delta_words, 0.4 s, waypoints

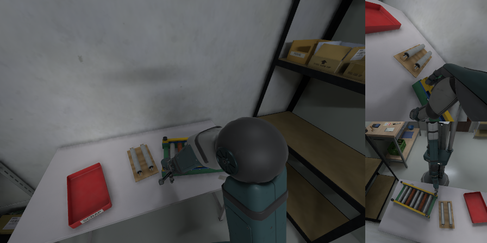R -76 656 428, 0 100 0, -50 0 86, 47, tips 15 4 124, 16 88 125, 6 44 74. Base. Head -5 37. Camera 760, 0 60 80, 100 0 0

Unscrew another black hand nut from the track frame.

R right 25 up 1 away 16 cw 4 open 1t500500500i499501500m500500500 B500500500
